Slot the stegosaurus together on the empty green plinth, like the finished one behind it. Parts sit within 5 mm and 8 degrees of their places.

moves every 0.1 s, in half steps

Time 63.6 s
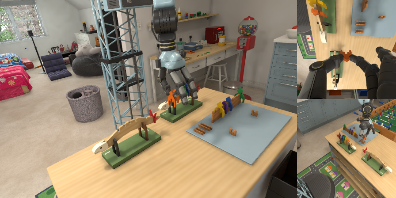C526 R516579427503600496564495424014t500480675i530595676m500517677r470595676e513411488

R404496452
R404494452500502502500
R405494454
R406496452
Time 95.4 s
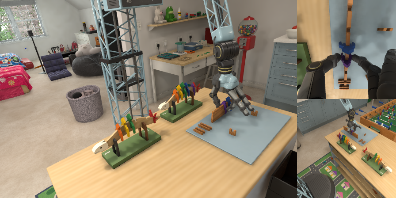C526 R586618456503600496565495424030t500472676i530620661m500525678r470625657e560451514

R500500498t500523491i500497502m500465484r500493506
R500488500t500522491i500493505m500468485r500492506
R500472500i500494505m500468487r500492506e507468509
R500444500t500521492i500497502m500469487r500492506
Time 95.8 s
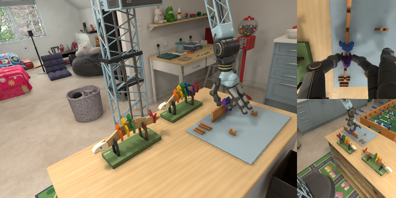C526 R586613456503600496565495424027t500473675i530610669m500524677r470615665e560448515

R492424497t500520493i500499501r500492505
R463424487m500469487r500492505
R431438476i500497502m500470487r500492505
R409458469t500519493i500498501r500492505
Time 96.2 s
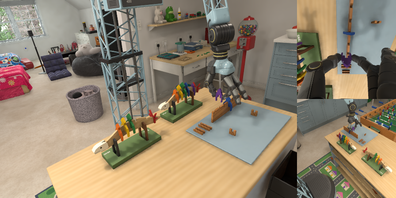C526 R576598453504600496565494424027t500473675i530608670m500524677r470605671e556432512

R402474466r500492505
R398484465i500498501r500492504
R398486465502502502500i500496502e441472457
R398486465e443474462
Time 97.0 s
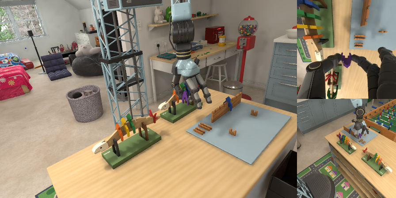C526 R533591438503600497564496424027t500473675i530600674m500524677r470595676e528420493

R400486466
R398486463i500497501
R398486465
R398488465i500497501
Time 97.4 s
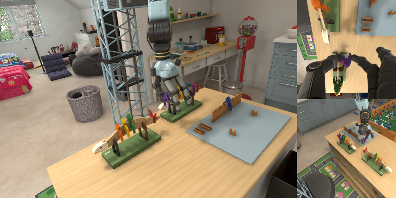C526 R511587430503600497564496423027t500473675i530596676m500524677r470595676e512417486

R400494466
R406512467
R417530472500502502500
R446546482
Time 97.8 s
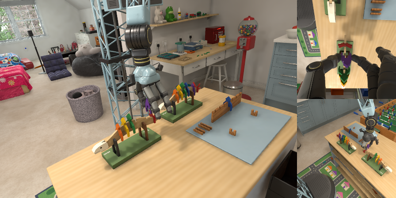C526 R491591424502600497563497423027t500473675i530595676m500524677r470595676e498419480

R475552490500500500500e484540486
R492544497e495532491
R498530500
hold
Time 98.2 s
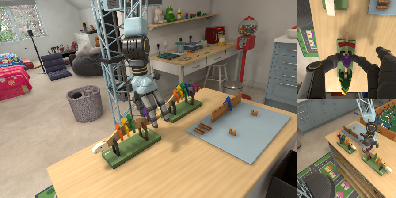C526 R490599423502600498564497423027t500473675i530595676m500524677r470595676e495428477

R502504500
R502502500
hold
hold
R500502500498500500500
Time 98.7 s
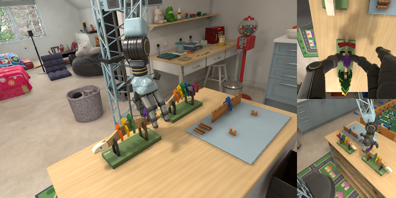C526 R490599423502600497564497423027t500473675i530595676m500524677r470595676e495428477

R500506500
R500512500
R500516500
R500520500
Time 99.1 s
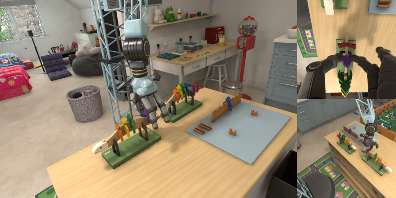C526 R490600423502600497564496423027t500473675i530595676m500524677r470595676e495429477

R500522500
R500524500
R500524500
R500524500
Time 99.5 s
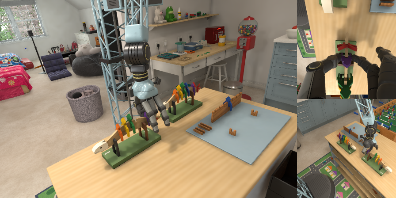C526 R490605423502600497564496423027t500473675i530595676m500524677r470595676e494433476

R500522500
R500516500
hold
hold
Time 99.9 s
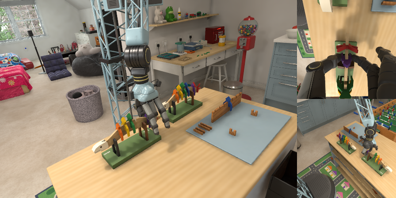C526 R490607423502600496564496423027t500473675i530595676m500524677r470595676e494435476

Rt500515495m500477491
Rt500505499m500492498
Rt500499500m500500501
Rm500501500
Rt500499500
Rm500500499
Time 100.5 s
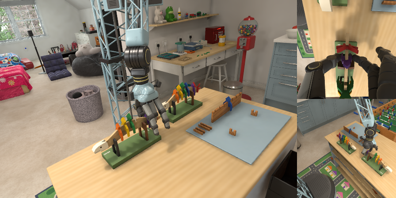C526 R490607423502600497564496423032t500471676i530595676m500526678r470595676e494435476

Rt500497500m500502500
Rt500494500i500510495m500505500r500510495
Rt500493500i500517491m500506500r500517491
Rt500497500i500517490m500504500r500520488
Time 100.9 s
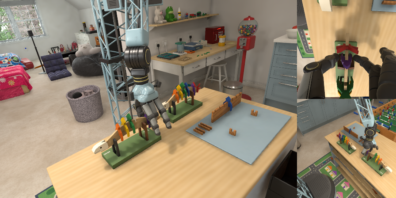C526 R490607423502600497564496423043t500465676i530607670m500531678r470607670e494436475

R500498500i500516489r500516489
R500488500t500499500i500513490m500502500r500512490
R500472500i500510492r500509493
R500442500i500506495r500506495
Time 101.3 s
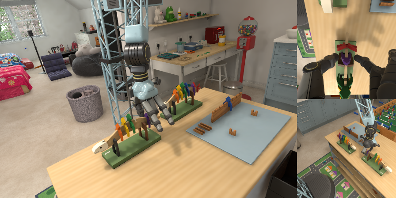C526 R490603422502600496564496423045t500465676i530622659m500533678r470623658e494433476

R505422505t500502500m500498500
R536426515t500501500m500499500
R571448528t500507499i500498502m500489498r500498502
R598476534t500501500i500501499m500499500r500500499e578468533
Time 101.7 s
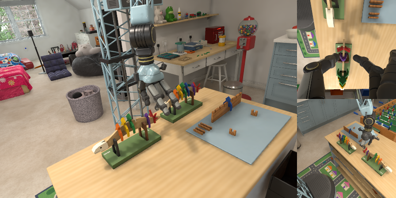C526 R500589427503600496563495423037t500468675i530623658m500528677r470624658e499418480

R604498539t500502500i500501499m500498500e582484534
R603510541t500511497i500497503m500486496r500498501e580498532
R601512541t500501501i500501499m500500501r500503497e576500533
R604512539500498498500t500499501i500501499r500503497e574502535
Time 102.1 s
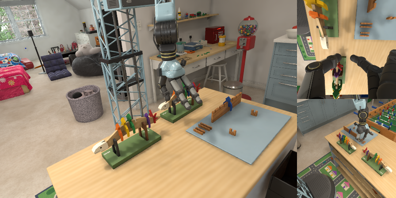C526 R522590435502600496564496423028t500472675i530623659m500523677r470619662e517418487

R603510541r500503497e572502536
R602510538i500504497
R602510538r500503497
R604512539i500502498r500505496
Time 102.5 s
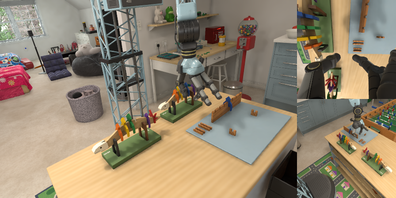C526 R544592444503600496564495423036t500469676i530625657m500528678r470616664e532420495

R603510541
R603510541498498500500
R602512538r500505496
R602512539r500504496
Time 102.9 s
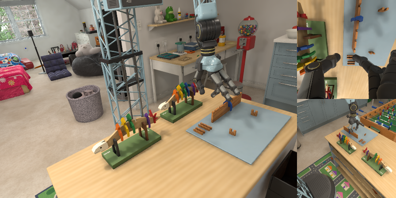C526 R567594452503600496565495424036t500469676i530625657m500528678r470622660e547423506

R602510539e563518557
R600514538500500498500r500504496e559522557
R592518535e553528552
R577520527
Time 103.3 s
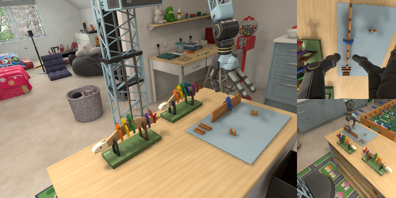C526 R587597460504600496565495424036t500469676i530625657m500528678r470621660e560429518

R557524522
R535524513
R513522506
R504514501
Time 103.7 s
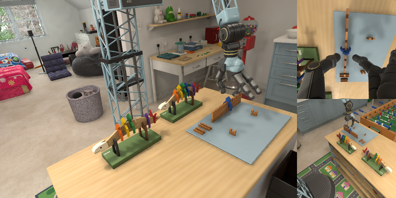C526 R594601463504600496565495424036t500469676i530625657m500528678r470622660e565435522

hold
hold
hold
R500512500
R500524500500498500500
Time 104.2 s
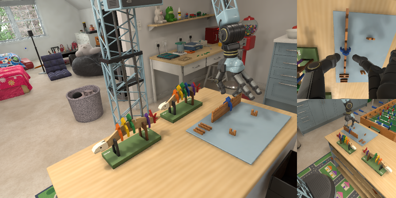C526 R594602463504600496565494424036t500469676i530625657m500528678r470622660e565436522

R500538502
R500542500t500502500m500498500r500503497
R500534500498500500500t500503499i500499501m500496499
R500524500t500507498i500495504m500489497r500500499
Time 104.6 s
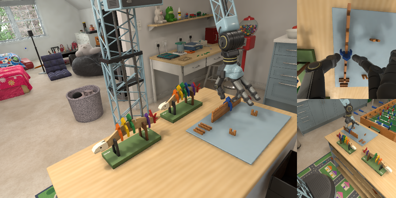C526 R594609463504600496565494425033t500471676i530625657m500527678r470621660e565443521

Rt500501500i500499500m500498500r500504497
Ri500501499m500502501
Rr500505496
Rt500500501m500499500r500504496
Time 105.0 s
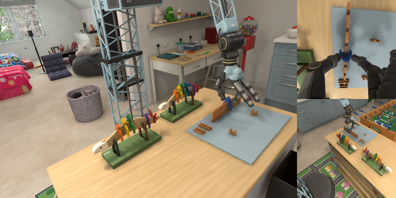C526 R594611463504600495565494425029t500472676i530624657m500525678r470622659e565444521

Rt500504500m500495500
Rt500505500
Rt500505500m500495500r500501499
Rt500505500m500495500
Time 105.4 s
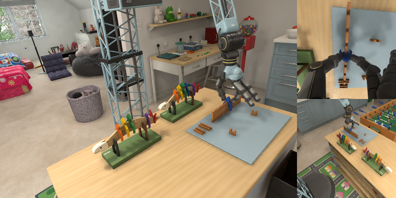C526 R594611463504600495565494425022t500476676i530624657m500521678r470625657e565444521

Rt500506498i500499501m500491497r500499501
Rt500515494i500494505m500476490r500494505
Rt500524489i500493506m500463480r500493506
Rt500524489i500492506r500492506
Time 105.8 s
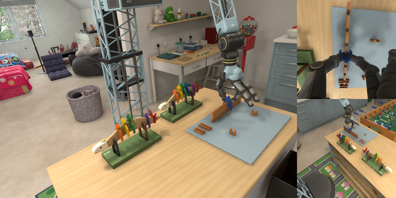C526 R594611463504600495565494425016t500479675i530620661m500517677r470620660e565444521

R500490500t500524489i500492506m500464481r500492506
R500474500i500492506r500492506
R500446500t500523490i500492505r500492505
R494426497i500492505r500492505
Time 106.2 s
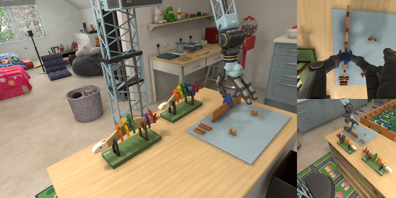C526 R594605463504600495565493424015t500479675i530610668m500518677r470611668e565438521

R468428485i500492505r500492505e486428498
R435444473i500492505r500492505
R412464463i500492504r500492504
R405478458i500494503r500492504
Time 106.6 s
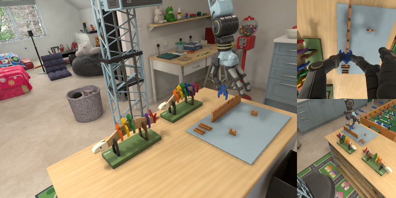C526 R582591458504600494565493425015t500479675i530601674m500518677r470601673e558424517

R403486460i500495502r500494503
R405488460
R405488460
R403488458502502502500
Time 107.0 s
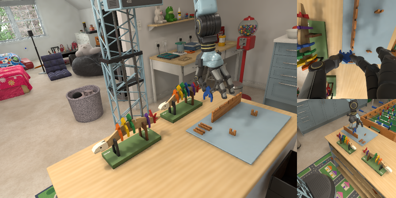C526 R562588449504600495565493425015t500479675i530596676m500518677r470595676e545419505

R401488458e445480462
R403490460e441478463
R405490458e437480463
R403490458500502500500e436482465
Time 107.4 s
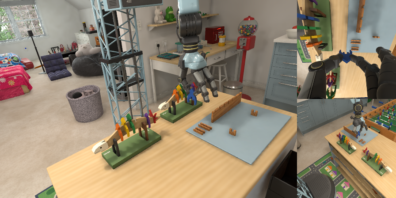C526 R541586440503600495565494424015t500479675i530596676m500518677r470595676e531415496

R403488458
R405488460500502502500
R405488460
R405490458
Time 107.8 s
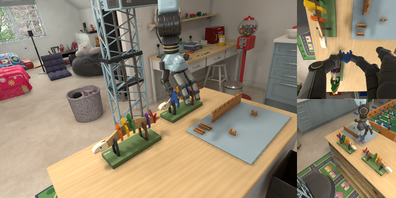C526 R520583431502600495564495423015t500479675i530596676m500518677r470595676e517413489

R403490458
R403490460
R403488460498502500500
R405490460e438496481
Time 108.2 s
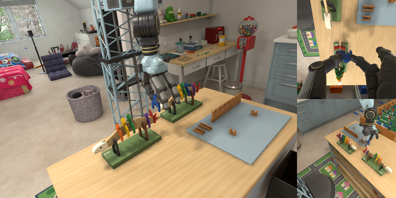C526 R499580422502600495563495423015t500479675i530596676m500518677r470595676e502412483

R409500461
R418512464
R437528473
R460538484
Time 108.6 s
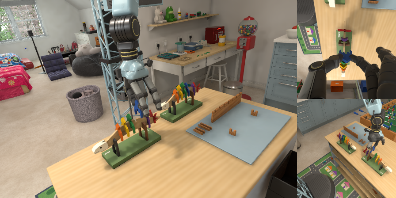C526 R481582415503600495563494423015t500479675i530596676m500518677r470595676e490416479

R483534494
R496526499
hold
R502506500
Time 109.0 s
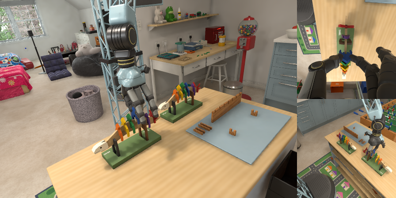C526 R479587414502600495563494423015t500479675i530596676m500518677r470595676e488421477

hold
hold
R498504500498500498500
R494508501
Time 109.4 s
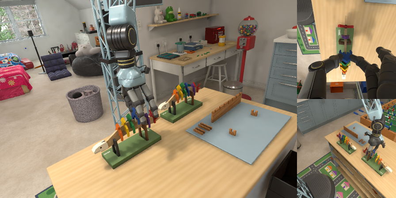C526 R479588414503600494563493423015t500479675i530596676m500518677r470595676e487421477

R494512501498500498500
R498516500
R500520500
R500522500
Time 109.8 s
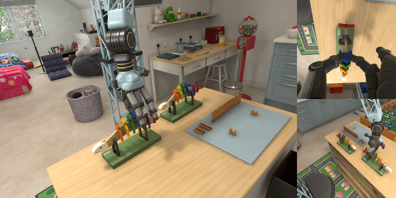C526 R478591414504600493563492423015t500479675i530596676m500518677r470595676e485423476

R500522500
R500526502
R502528502
R500526500
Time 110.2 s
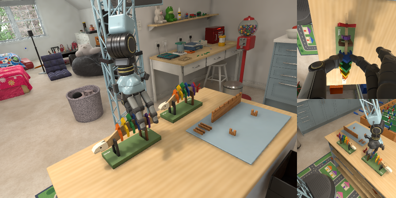C526 R478595414504600493563492423015t500479675i530596676m500518677r470595676e485426475

R500518500
hold
hold
Rt500517493i500499500m500472486
Rt500506498m500490496
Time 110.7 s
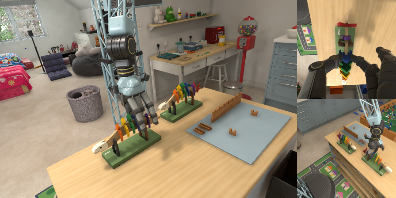C526 R478595413504600493563492423015t500479675i530595676m500518677r470595676e484427475

Rt500499500i500501500m500500501
Ri500501500m500501500
Rt500499500
Rt500499500m500500499
Rt500497500m500501500
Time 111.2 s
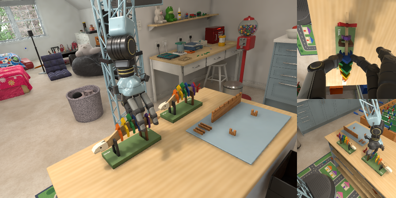C526 R478596414504600493563492423021t500477675i530596676m500521678r470595676e485428475

Rt500493500i500509495m500506500r500510495
Rt500492501i500517491m500507500r500517491
Rt500492501i500517490m500506500r500517490
Rt500496501i500516489r500516489
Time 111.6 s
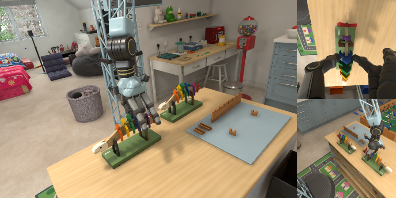C526 R478596414504600493563492423035t500469676i530612667m500528678r470612667e485428475

R500492500t500495500i500513490m500504500r500513490
R500478500t500493500m500507500r500510492
R500456500t500491500i500505496m500509500r500506495
R502438500t500489500i500502498m500511500
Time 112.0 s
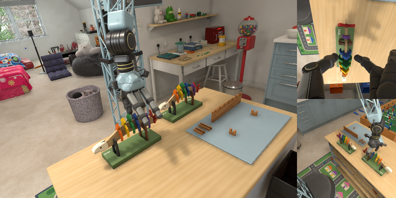C526 R478589414504600493563492423050t500462676i530624658m500535678r470624658e485423476

R507424505t500493500i500501499e521430523
R514418512r500501499e522424527
R529430524i500503497e528428530
R540450534
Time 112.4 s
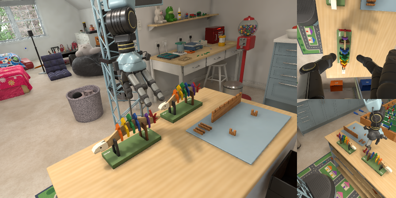C526 R483574417504600493563492423061t500457676i530622659m500541678r470625657e488408481

R542470534
R537482527
R524490519
R514494512
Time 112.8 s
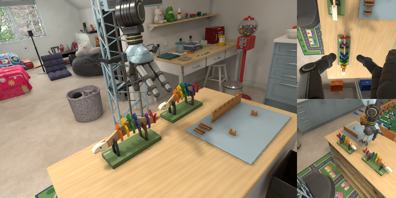C526 R489569423504600493563492423062t500456676i530622659m500541678r470625657e494402485

R507498507
hold
hold
hold
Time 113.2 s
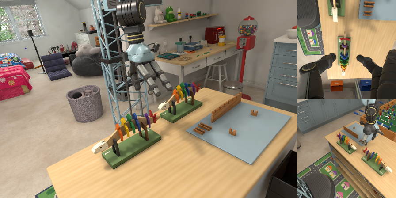C526 R490569423504600493563492423062t500456676i530622659m500541678r470625657e494401485

hold
hold
hold
hold
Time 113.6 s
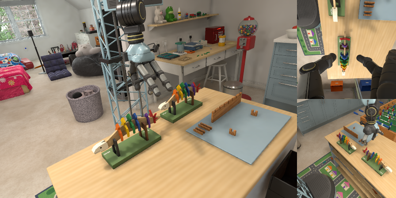C526 R490569423504600493563492423062t500456676i530622659m500541678r470625657e494401485

hold
hold
hold
hold
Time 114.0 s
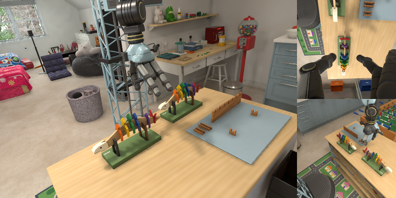C526 R490569423504600493563492423062t500456676i530622659m500541678r470625657e494401485

done
